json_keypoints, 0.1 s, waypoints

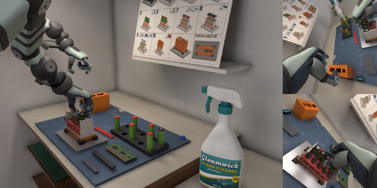R 458 54 92, 4 2 -100, 100 5 4, 13, tips 13 26 105, 20 52 105, 5 52 105, -8 36 47. L 544 263 185, 0 0 -100, -70 71 0, 31, tips 12 -9 91, 13 -70 92, 5 -37 62, -8 -34 55. Base. Camera 192 -672 378, 55 79 -28, 81 -58 -2
{"right": {"points": [454.0, 52.1, 212.2, 441.8, 53.6, 91.7, 475.1, 55.2, 93.0], "thumb": [12.6, 26.1, 104.6], "index": [20.2, 51.9, 105.4], "middle": [5.4, 52.2, 105.2], "ring": [-8.3, 36.0, 47.0]}, "left": {"points": [544.0, 263.0, 305.4, 526.4, 281.3, 185.3, 562.5, 244.8, 185.4], "thumb": [12.4, -9.3, 91.0], "index": [12.6, -69.8, 91.7], "middle": [5.2, -36.6, 62.2], "ring": [-8.4, -34.0, 55.3]}, "base": [0.0, 0.0, 0.000]}

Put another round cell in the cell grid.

{"right": {"points": [452.5, 52.2, 217.8, 440.3, 54.0, 97.1, 476.1, 55.6, 98.8], "thumb": [12.5, 25.4, 104.5], "index": [20.1, 54.4, 105.5], "middle": [5.4, 54.6, 105.2], "ring": [-8.2, 35.6, 47.3]}, "left": {"points": [543.5, 262.8, 306.3, 526.2, 281.4, 186.2, 562.4, 244.8, 186.4], "thumb": [12.3, -9.2, 90.9], "index": [12.3, -69.9, 91.6], "middle": [5.2, -36.7, 62.3], "ring": [-8.3, -34.0, 55.4]}, "base": [0.0, 0.1, 0.000]}
